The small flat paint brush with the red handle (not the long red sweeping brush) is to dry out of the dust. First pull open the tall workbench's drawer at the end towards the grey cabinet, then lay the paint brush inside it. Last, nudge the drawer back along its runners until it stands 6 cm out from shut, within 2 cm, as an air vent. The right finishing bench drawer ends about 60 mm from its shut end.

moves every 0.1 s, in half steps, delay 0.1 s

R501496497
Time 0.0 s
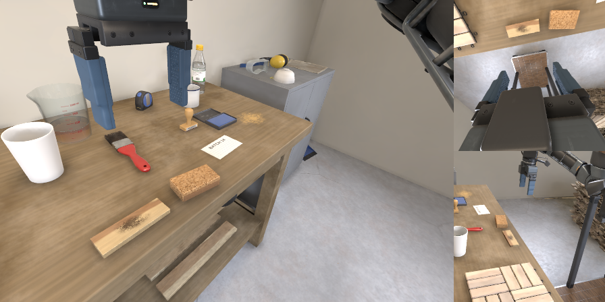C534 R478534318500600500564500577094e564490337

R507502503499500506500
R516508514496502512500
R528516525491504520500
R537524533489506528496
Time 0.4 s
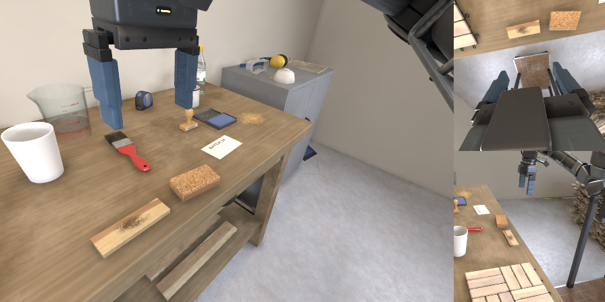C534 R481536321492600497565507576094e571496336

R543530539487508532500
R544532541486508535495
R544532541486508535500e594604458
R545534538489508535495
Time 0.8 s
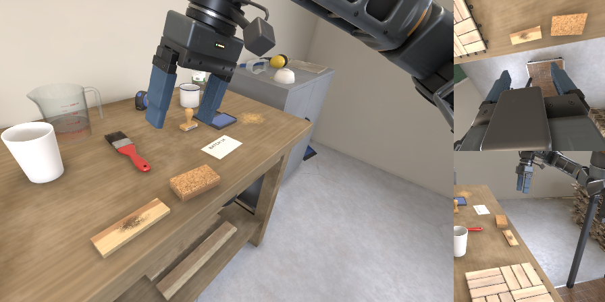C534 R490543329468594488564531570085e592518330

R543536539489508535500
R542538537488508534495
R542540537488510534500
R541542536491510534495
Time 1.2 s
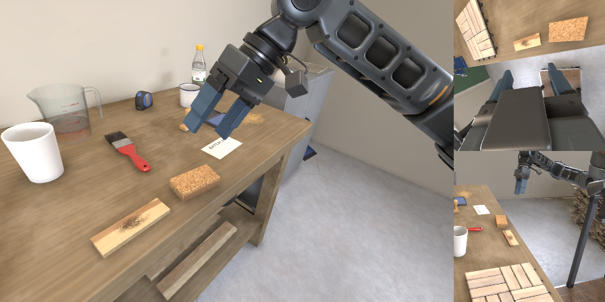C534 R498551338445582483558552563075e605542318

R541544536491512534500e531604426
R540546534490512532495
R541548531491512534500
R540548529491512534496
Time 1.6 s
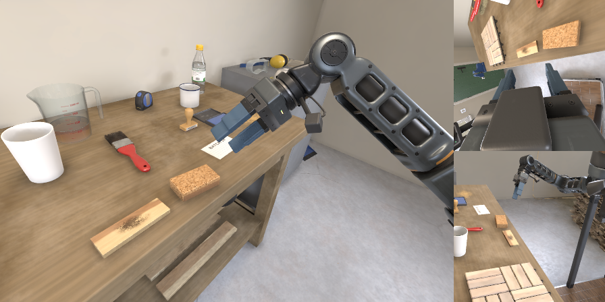C534 R507561345425564483547569554065e610564302

R541550528492512533500
R541552528492512533495
R540554527492514533500e477578429
R539556525492514533497e472572433
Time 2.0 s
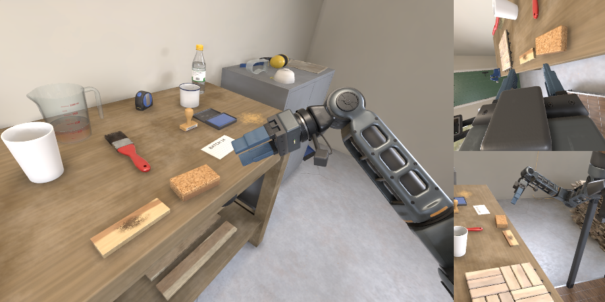C534 R515573352410543488533583546056e606583287

R540558522492516533500e464570435
R541562519492516533500e458568437
R540564515493518530500
R536566515493518530500
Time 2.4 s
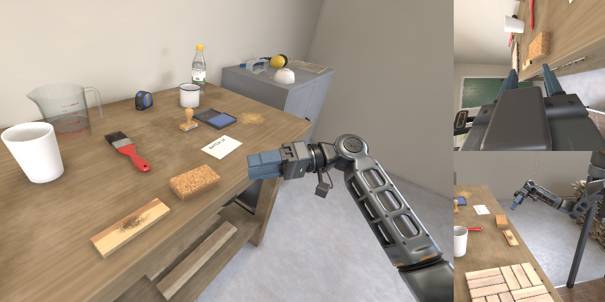C534 R524586357402519497517591538053e598598273

R528566515493520530500
R522568517495522529500
R518566517494522528500e443542465
R514566519494522528500e445534473
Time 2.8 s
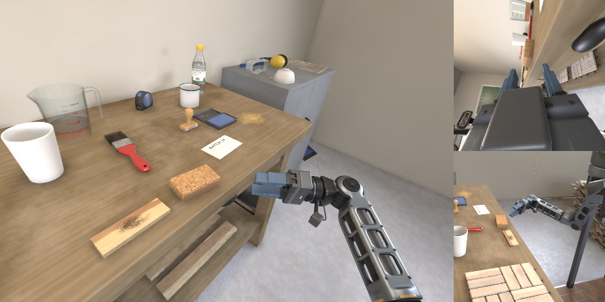C534 R529600361401498512502595532053e585608264

R510566520494524528500e443532477
R504564518494524528500
R502564518494524528500
R498562515494524528500
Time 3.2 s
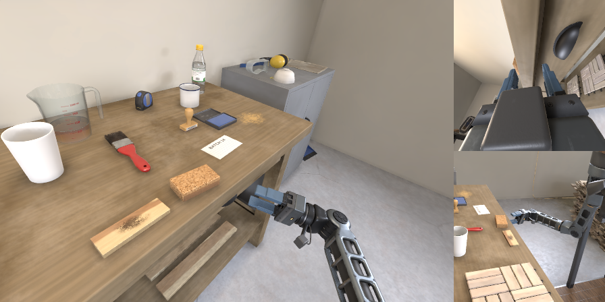C534 R531615365407479529487595529053e573614260

R496562512493526526500
R496560509493526526500
R497556507492526524500
R496552505492524524500
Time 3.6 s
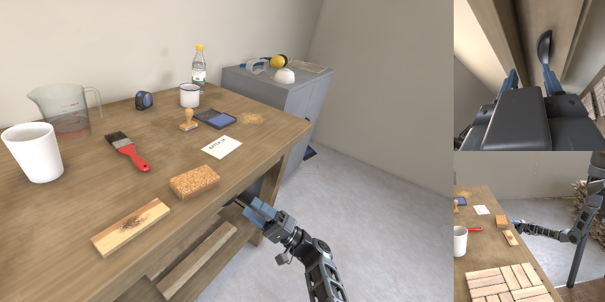C534 R530628367419464547475593527053e560618257

R498544501493522519500
R499532498494516513500
R499516498496510509500
hold
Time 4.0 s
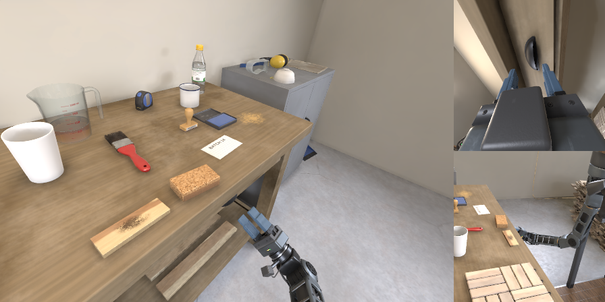C534 R529636368430458558468591527053e553619256

hold
R502496499
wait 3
R503492498
hold
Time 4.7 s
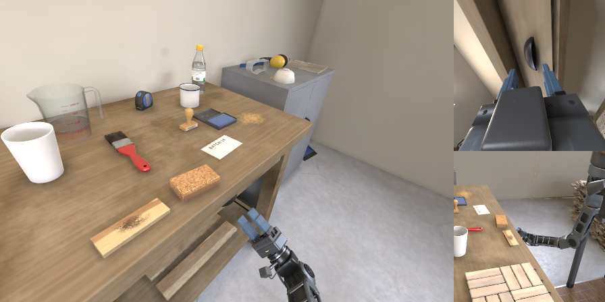C534 R529636368430458558467591527053e553619255

hold
hold
R488490510500500500490
R475482520500500500489e513496509
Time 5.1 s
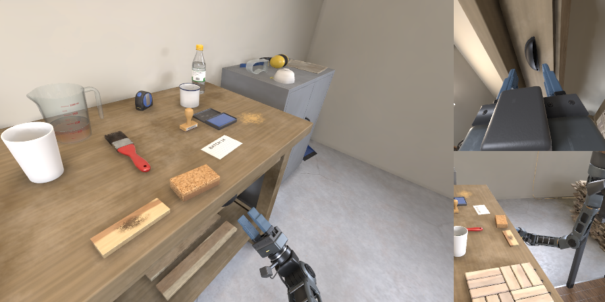C534 R529635368430458558467591527053e553619256

R466476528
R468476527500502500488
R470478524
R477482519500500500490
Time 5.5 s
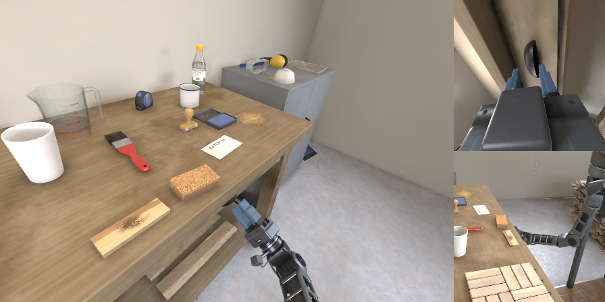C534 R522631374431458558467591527039e555618258

R483486515
R488490510
R496492505
hold
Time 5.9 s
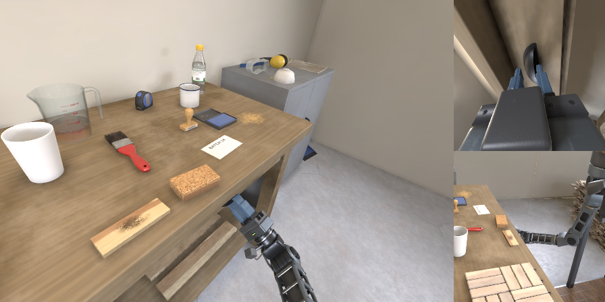C534 R519629377430458558467591527029e556618260

R502496499
R501496497500500500470
hold
hold
hold
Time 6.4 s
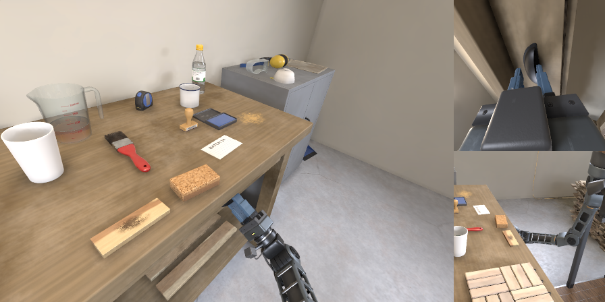C534 R519629377430458558467591527029e556618260

hold
hold
R504490495501500502500
R516490488
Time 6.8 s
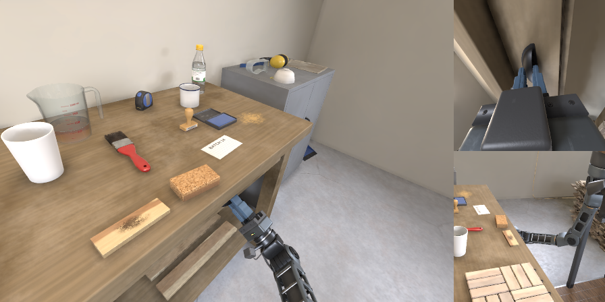C534 R519630377430459559469591527016e556618260

R528490477
R545488462
R561488450
R570488442
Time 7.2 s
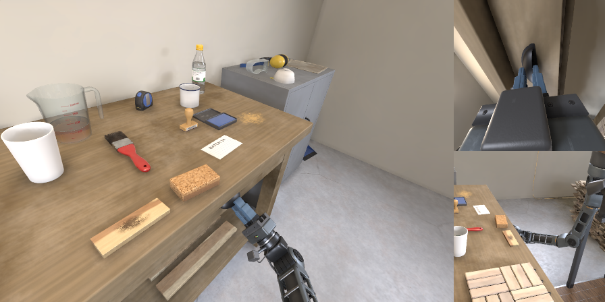C534 R524630372430460559470592527016e550620254

R570488442
R570488442
R570488442
R573488443
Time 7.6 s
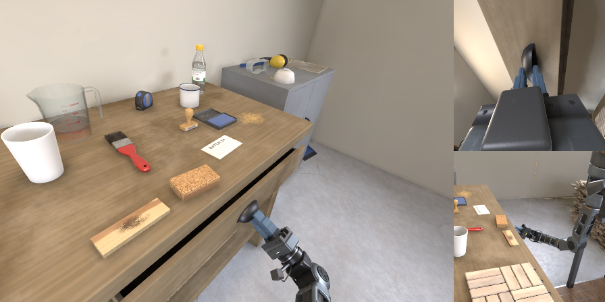C534 R538630360429460558470592527016e541620251

R574488442
R576488441
R574488442500500507500
R569488445
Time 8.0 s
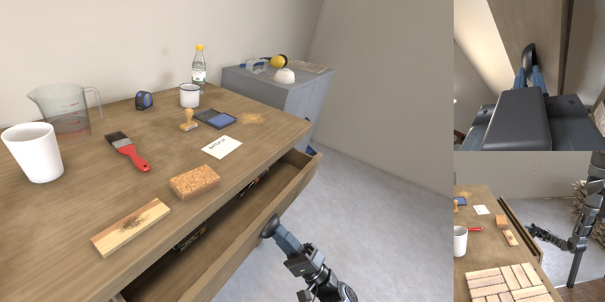C534 R552630348429460558470592527016e540620249

R562488452
R550488464
R536488475
R520488487
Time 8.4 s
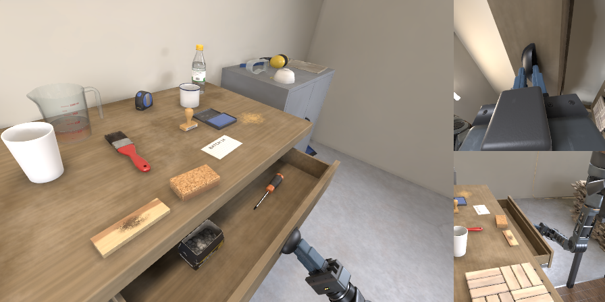C534 R563630339429459558470591527016e542620249

hold
hold
R507488500499500506520
hold
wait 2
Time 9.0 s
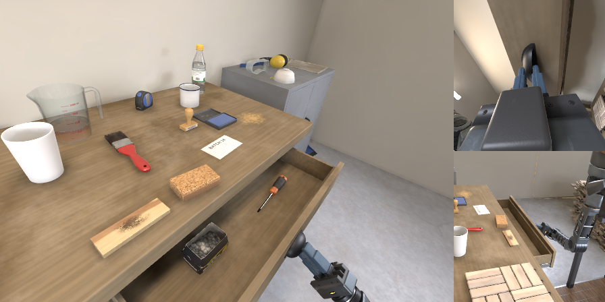C534 R564630338429459558470591527016e543620249

hold
hold
hold
hold
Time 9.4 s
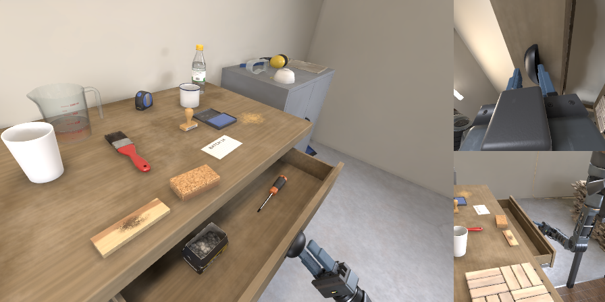C534 R565629338430458558468591527036e543620249

R502498496
R515508486
R531514478500500500504
R547502485501500497500
R558480502503498493500
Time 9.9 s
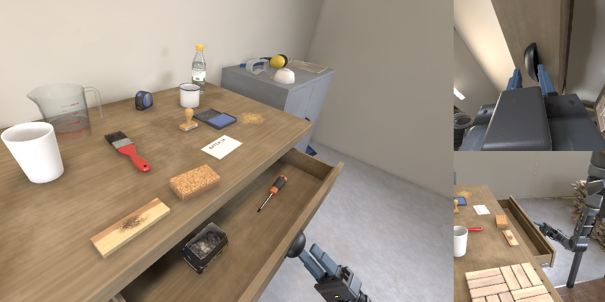C534 R569631336430458558468591527036e547620249

R559450522504498491500
R556426536503496489500
R545410542502494485500
R535404544503490482504
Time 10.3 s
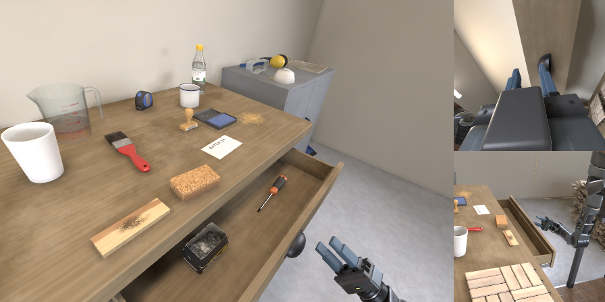C534 R581620341426462556474592528040e561618251

R507406545504486481500e566482515
R480412548505484478500e561482518
R456422551504482476500
R440430554501480476505
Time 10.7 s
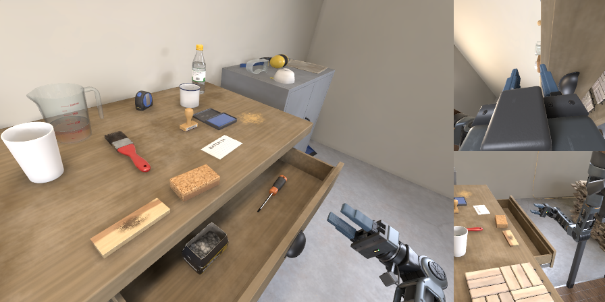C534 R580601351415474546486595528044e574615255

R427438553501480476500
R421444552503480475500
R418450549502480473500e544470548
R414454547500480474505e547464553
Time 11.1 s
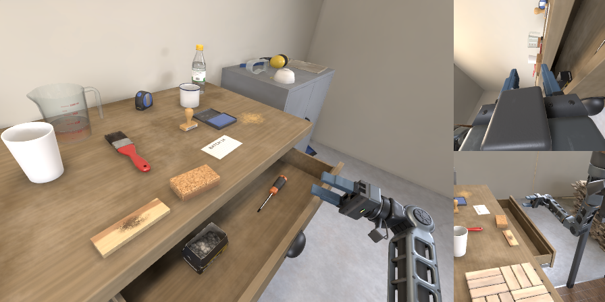C534 R564589362406490532499596528049e582609265

R411458542499478472500
R410460540501480471500
R409462536500480469500
R407464532500480469505
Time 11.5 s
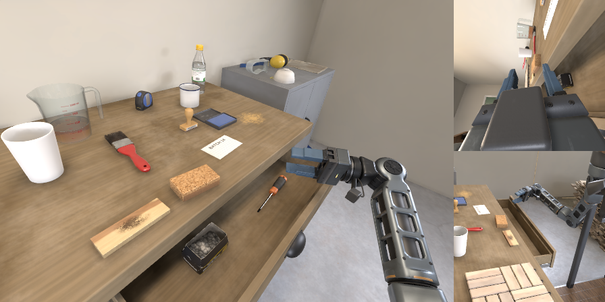C534 R545581372402510517515594529054e590600279

R407466528500480467500e526442578
R408468522500482467503e519438580
R411470516500482467500e511438581
R411474513502482466500e500436583
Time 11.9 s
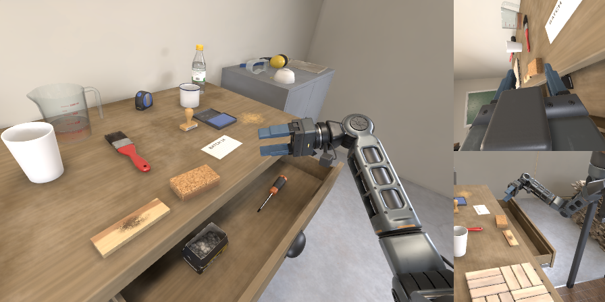C534 R525575378406533503532589532062e593588296

R414478509502484466500e493434580
R416480505504484465500
R417484503504484465500
R419486499504486465503
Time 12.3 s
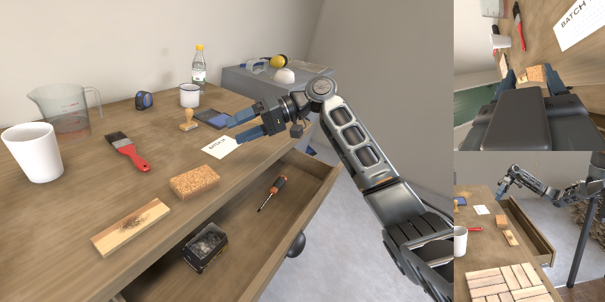C534 R507571380418556493549578539062e590574313

R421492495504486465500
R422494492507486465500
R424496491508486464500e452428563
R427498489508488464500
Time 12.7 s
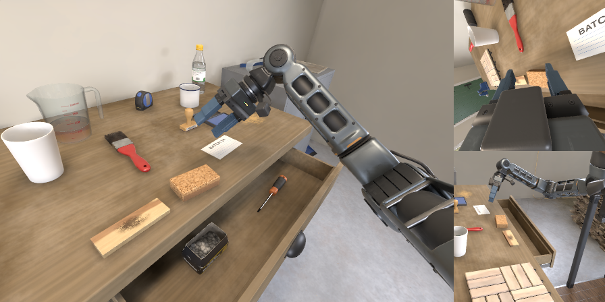C534 R490571379436575487563562547065e581560327

R430500490508488464500
R430504487509488466500
R432506486511488465500
R435508487511488465500
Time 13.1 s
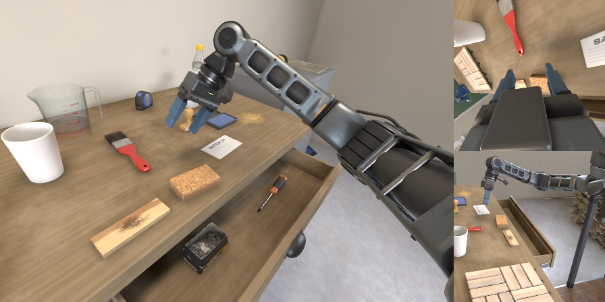C534 R475572377458590487572541556065e566547337

R437508485514488465500
R438512484514488465500
R441512485515488467500e413452519
R445512485513488468500
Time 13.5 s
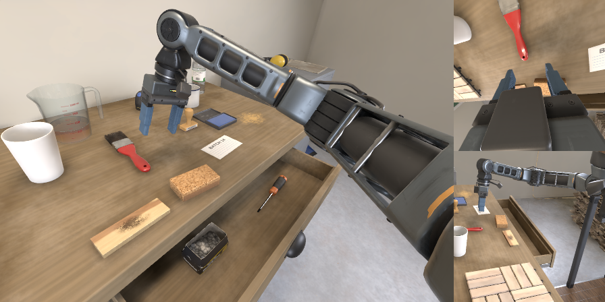C534 R462575374484598493574517565065e547537342

R460510489510492475500
R473508491508494483500
R488500496
hold
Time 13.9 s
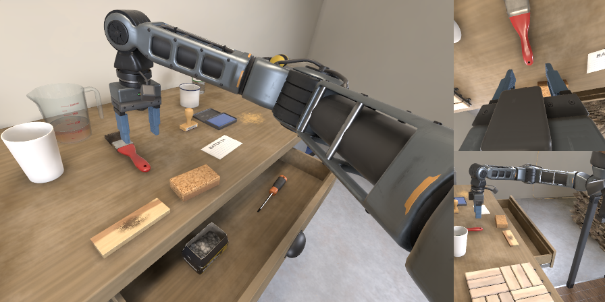C534 R454578373500600500571500570065e537533343

R502496499500500500500
hold
R501500497500500500496
R499518498
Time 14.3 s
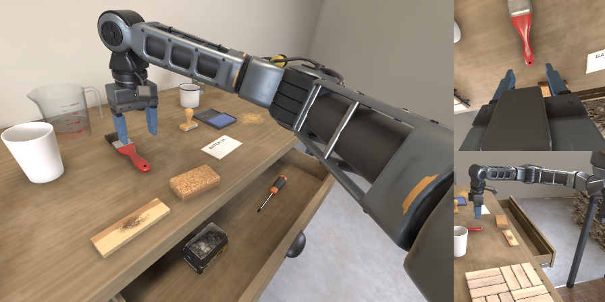C534 R454578373500600500571500570065e536533343

R499542498500502500492
R499562498
R497570499500502500496e500534493
R499564498500502500500
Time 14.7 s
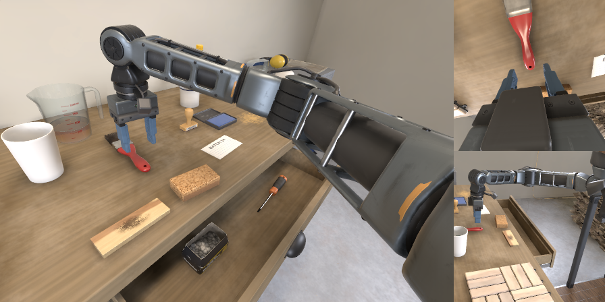C534 R453588373500600500572500570053e536539342

R500548500500502500495
R502534499
R499524498
R501512497
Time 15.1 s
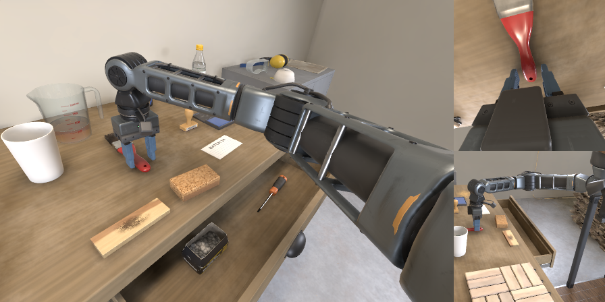C534 R453598373500600499573500569048e536544341

hold
hold
R502496499501500502460
R502496499501500502460
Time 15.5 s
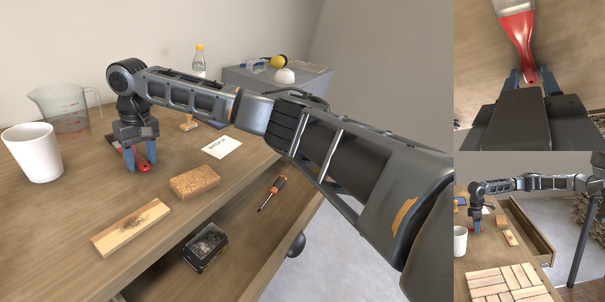C534 R453599373500600499572500569048e536544340

R501496497500500500460
hold
hold
R502496499502500499460
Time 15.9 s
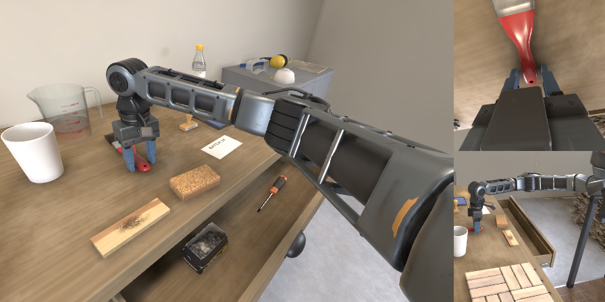C534 R453599373500600500572500569039e536544340

R502496499502500499465
R499496498500500500500
R499492498
R502474499
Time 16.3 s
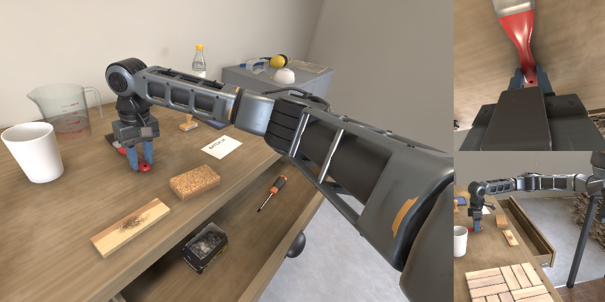C534 R453599373500600500572500569030e536544340

R502450499
R500426500e503460508
R499414498e501450509
R502422499
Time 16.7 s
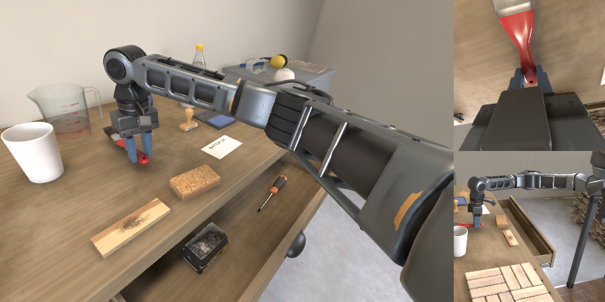C534 R453589373500600500573500569030e536537342

R501444497
R501470497
hold
hold
